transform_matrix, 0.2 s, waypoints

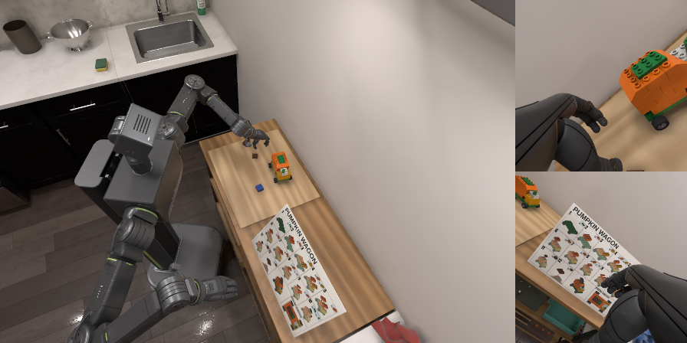R 359 -338 1152, 0 0 -100, 91 42 0, 81, tips 13 -10 103, 18 89 104, 3 90 105, -11 90 102, -24 88 86. L 431 404 947, 4 1 -100, -86 -50 -4, 43, tips 13 -12 104, 20 -67 105, 5 -67 105, -8 -34 55, -18 -33 50. Base. Camera 480 -497 2068, -4 55 -83, 99 10 2
right matrix: -0.422 0.906 -0.001 0.359 0.906 0.422 0.004 -0.338 0.004 0.001 -1.000 1.152; gripper: 0.081; thumb: 0.013 -0.010 0.103; index: 0.018 0.089 0.104; middle: 0.003 0.090 0.105; ring: -0.011 0.090 0.102; little: -0.024 0.088 0.086
left matrix: 0.504 -0.863 0.038 0.431 -0.864 -0.504 0.015 0.404 0.007 -0.040 -0.999 0.947; gripper: 0.043; thumb: 0.013 -0.012 0.104; index: 0.020 -0.067 0.105; middle: 0.005 -0.067 0.105; ring: -0.008 -0.034 0.055; little: -0.018 -0.033 0.050
base: 0.000 0.000 0.000

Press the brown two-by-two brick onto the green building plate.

left matrix: 0.633 -0.774 0.026 0.392 -0.774 -0.633 0.019 0.447 0.002 -0.032 -0.999 0.917; index: 0.020 -0.068 0.105; ring: -0.008 -0.034 0.056
